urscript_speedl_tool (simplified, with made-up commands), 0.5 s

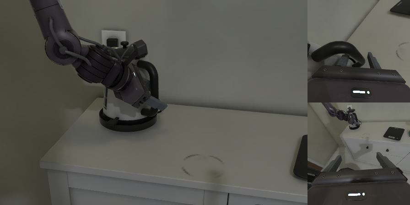R 142 187 208, -21 49 85, 98 10 19, 110. L 12 344 818, 66 57 49, 33 37 -87, 56. Camera 447, 0 40 92, 100 -1 0

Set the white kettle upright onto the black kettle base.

right: speedl(in_tool([0.000, 0.000, 0.001, 0.00, 0.00, 0.00]), a=5)
right: rq_move(0)
left: speedl(in_tool([-0.001, 0.000, -0.056, 0.00, 0.00, 0.00]), a=5)
left: rq_move(126)
